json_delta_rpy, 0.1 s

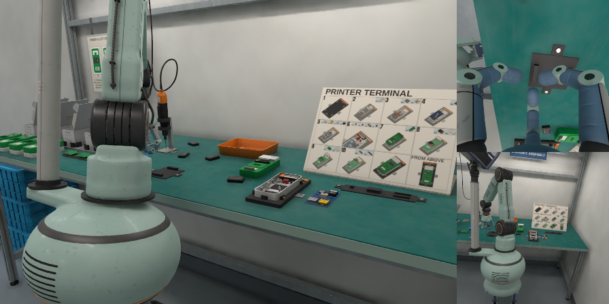R 222 210 879, 1 -1 -100, 92 -40 1, 23, tips 0 -24 133, 15 8 133, -15 9 133. Base. Camera -577 -651 1172, 81 54 -25, 55 -84 -4

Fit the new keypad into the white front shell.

{"arm": {"position": {"x": -6.7, "y": 23.9, "z": 0.1}, "rotation": {"roll": 0.2, "pitch": 0.0, "yaw": 8.7}, "grip": 0.13}}
